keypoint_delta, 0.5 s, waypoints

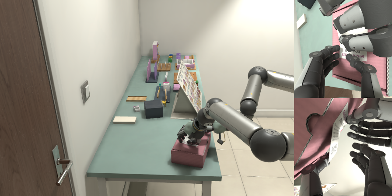R 210 691 1198, -95 19 27, -31 -74 -60, 43, tips 0 -35 144, 23 32 146, 0 25 146, -23 32 147. L 156 719 1133, -27 80 54, 78 51 -36, 16, tips 0 17 144, 23 -16 147, 0 -17 147, -23 -17 147. Base. Camera 814, -2 40 92, 100 5 0

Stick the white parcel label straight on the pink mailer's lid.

R500499502498497497502505503t500505501i500495500m500499500r500495500 L500509500514509492488493504t500516504i500500500m500500500r500500500 B500500500
